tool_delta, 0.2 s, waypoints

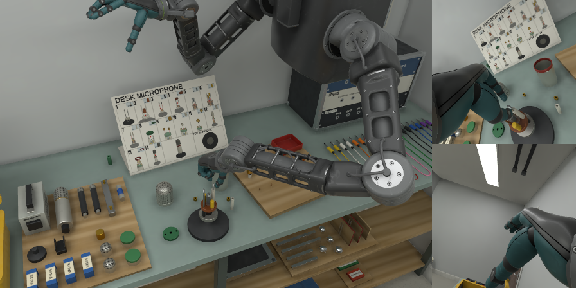R -251 380 926, -57 57 -59, -59 -79 -19, 96, tips 15 -12 123, 21 106 124, 4 106 125, -13 107 122. L 8 816 852, -4 100 4, 65 6 -76, 8, tips 15 -30 124, 16 -63 125, 6 -44 74, -10 -40 66. Base. Camera 1009, 1 62 78, 100 -2 0

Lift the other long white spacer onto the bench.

R500500500t500500500 L499501537500500500499t500500500i499502500m500500500r500500500 B500500500
